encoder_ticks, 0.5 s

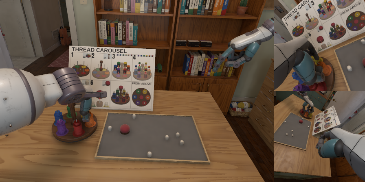R joints 131 53 -74 86 111 -78 -32, 802 -261 251, 0 0 -100, 39 92 0, 0, tips 44 96 117, 40 136 150, 8 50 80. L joints 145 66 -114 114 55 -55 64, 791 330 72, 12 0 -99, -99 -3 -12, 13, tips 24 -34 133, 26 -82 136, 9 -54 93. Torso joints 281. Camera 181 204 530, 86 -10 -50, -10 -99 3
3534,2656,1207,3031,3313,1159,1686,0,44,96,117,40,136,150,8,50,80,3696,2797,750,3340,2675,1427,2772,13,24,-34,133,26,-82,136,9,-54,93,281

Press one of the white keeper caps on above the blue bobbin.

3534,2656,1207,3031,3313,1159,1686,0,44,96,117,40,136,149,8,49,80,3697,2752,766,3366,2673,1316,2898,9,24,-35,132,26,-78,134,8,-54,92,281
